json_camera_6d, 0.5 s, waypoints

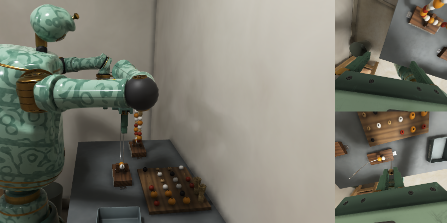R -160 65 1116, -6 97 25, 23 26 -94, 15. L -326 -38 1533, -6 97 25, 36 25 -90, 110. Base. Camera 583, 6 -97 -25
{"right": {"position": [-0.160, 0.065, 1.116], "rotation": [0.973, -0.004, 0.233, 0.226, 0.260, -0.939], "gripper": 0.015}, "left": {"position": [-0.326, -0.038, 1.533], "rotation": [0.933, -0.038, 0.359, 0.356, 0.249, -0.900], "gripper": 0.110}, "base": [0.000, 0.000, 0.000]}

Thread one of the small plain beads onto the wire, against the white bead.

{"right": {"position": [-0.161, 0.075, 1.118], "rotation": [0.971, -0.006, 0.241, 0.234, 0.260, -0.937], "gripper": 0.000}, "left": {"position": [-0.326, -0.038, 1.533], "rotation": [0.933, -0.038, 0.359, 0.356, 0.250, -0.900], "gripper": 0.110}, "base": [0.000, 0.000, 0.000]}
